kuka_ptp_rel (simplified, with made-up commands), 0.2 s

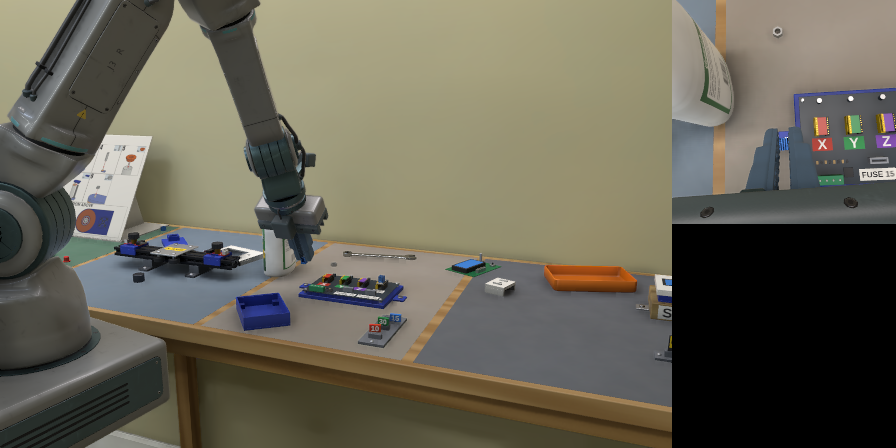R joints 54 28 43 130 -61 4 -150, 531 -85 66, 50 11 -86, 20 -98 -1, 8. Torso joints 408. Base. Camera -357 -737 382, 81 53 -23, 55 -84 -1

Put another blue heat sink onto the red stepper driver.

PTP_REL {A1 1.28, A2 3.35, A3 -0.16, A4 -3.41, A5 -1.07, A6 1.14, A7 -1.09}
GRIP(0.0)
